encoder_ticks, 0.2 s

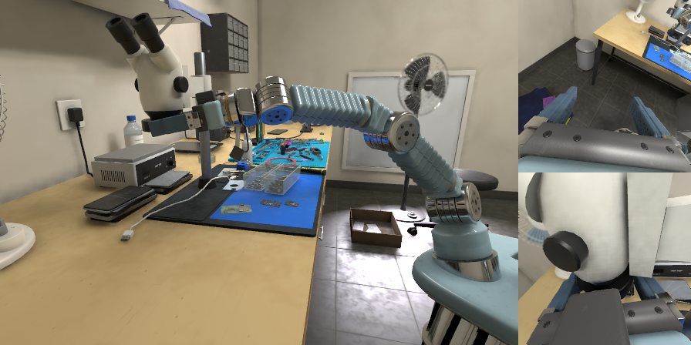R joints -11 43 -27 39 -52 30 51, 809 -410 185, 84 -51 -20, -52 -85 0, 87. L joints 34 -40 13 110 34 69 127, 337 247 198, 72 -37 -59, -42 -91 6, 94. Torso joints 234. Camera 960 213 263, -49 -83 -28, -86 51 -1
1919,2538,1746,2492,1458,2388,2625,87,2438,1591,2201,3297,2437,2829,3493,94,234

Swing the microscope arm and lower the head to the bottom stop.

1915,2525,1749,2514,1457,2373,2622,78,2438,1591,2201,3297,2437,2829,3492,94,234
